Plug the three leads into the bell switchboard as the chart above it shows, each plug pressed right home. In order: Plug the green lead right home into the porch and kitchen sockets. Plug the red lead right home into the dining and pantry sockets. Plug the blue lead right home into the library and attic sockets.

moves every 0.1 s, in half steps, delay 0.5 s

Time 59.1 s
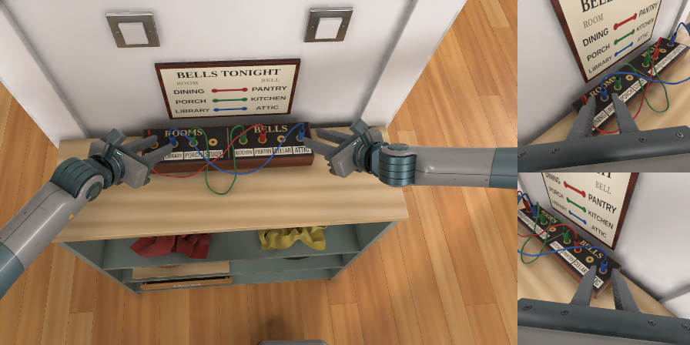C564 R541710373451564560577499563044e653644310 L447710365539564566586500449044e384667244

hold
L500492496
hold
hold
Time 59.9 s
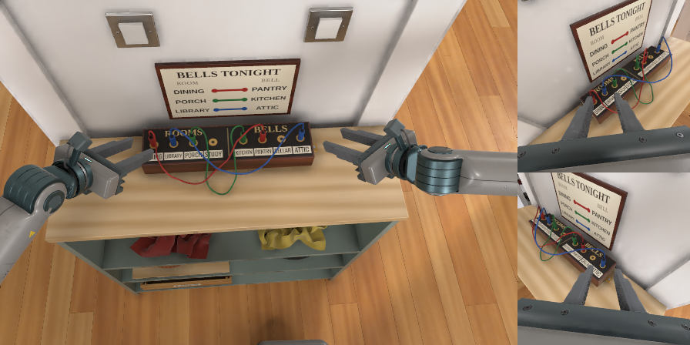C564 R549696364452564560577500563044e662634302 L441696355540564566586499449044e381666233

hold
hold
hold
hold
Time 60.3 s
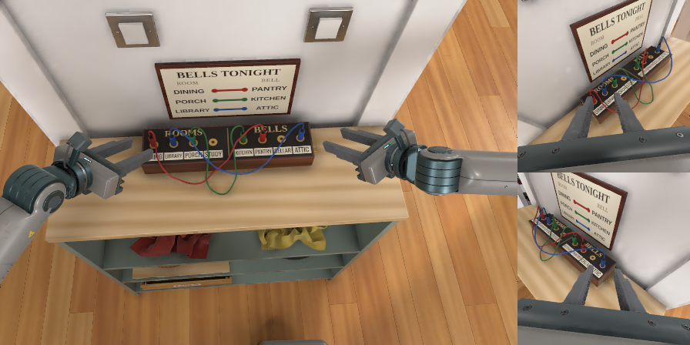C564 R549696364452564560577499563044e662634302 L441696355540564566586499449044e381666233

hold
hold
hold
hold
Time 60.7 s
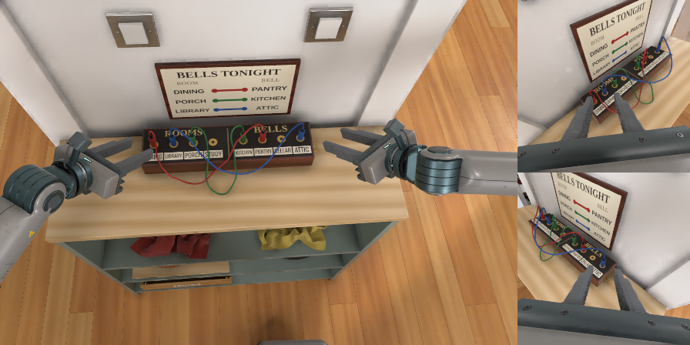C564 R549696364452564560577499563044e662634302 L441696355540564566586499449044e381666233

done
